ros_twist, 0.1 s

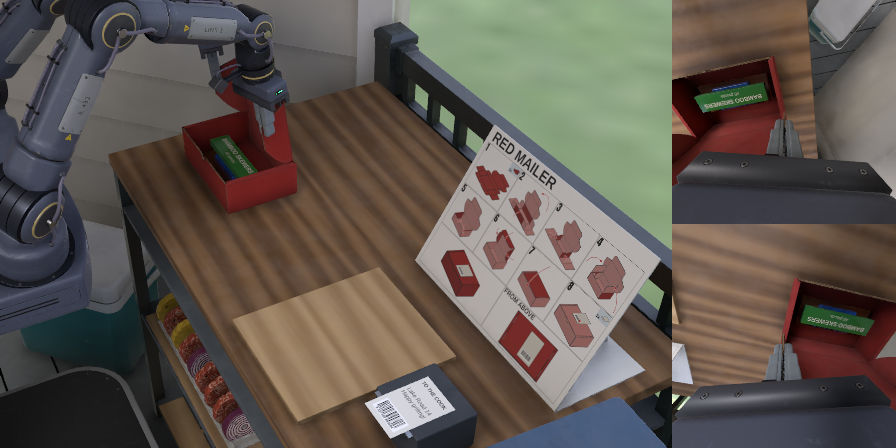R 551 -106 1041, 11 0 -99, -29 96 -3, 2. L 545 138 1040, 12 0 -99, 27 96 3, 2. Base. Camera -73 -1542 2043, 37 69 -62, 88 -47 1

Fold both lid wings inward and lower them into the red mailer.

right_twist: {linear: {x: -0.012, y: 0.068, z: -0.007}, angular: {x: 0.19, y: -0.12, z: -1.17}}
right_gripper: {position: 0.000}
left_twist: {linear: {x: -0.006, y: -0.061, z: -0.007}, angular: {x: -0.11, y: -0.07, z: 1.16}}
left_gripper: {position: 0.000}
cmd_vel: {linear: {x: 0.000, y: 0.000}, angular: {z: 0.00}}
